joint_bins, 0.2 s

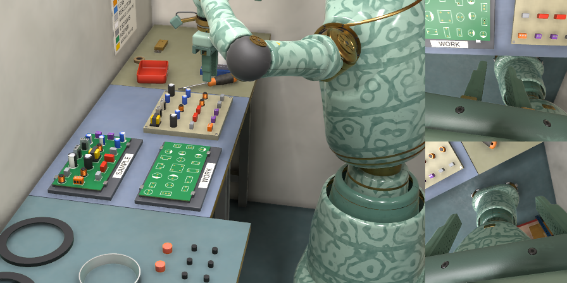R joints 143 29 -87 110 -94 121 -137, 402 -89 301, 0 0 -100, 0 -100 0, 110. L joints 151 70 -113 127 155 -120 98, 405 305 203, 0 0 -100, 1 -100 0, 28. Torso joints 178. Base. Camera -228 1787 953, 33 -80 -51, -92 -39 1

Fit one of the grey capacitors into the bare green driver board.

128 128 128 128 128 128 128 255 129 128 128 128 129 127 128 64 128 128 128 128
